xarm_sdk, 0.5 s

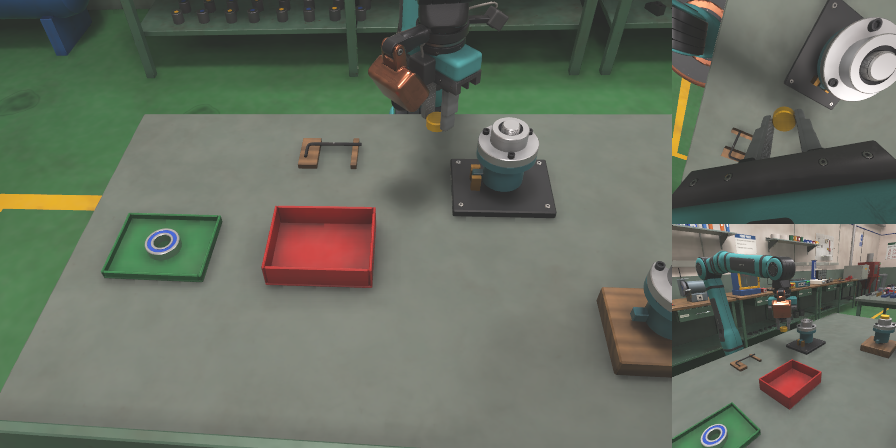R 438 46 111, 0 1 -100, 70 72 1, 31. Camera 1178 55 662, -67 -16 -73, -16 98 -7
arm.set_servo_cartesian([437.9, 46.0, 111.2, 179.7, -0.4, 135.8])
arm.set_gripper_position(238)

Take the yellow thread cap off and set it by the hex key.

arm.set_servo_cartesian([414.5, -19.8, 25.6, 180.3, 0.1, 124.3])
arm.set_gripper_position(1)
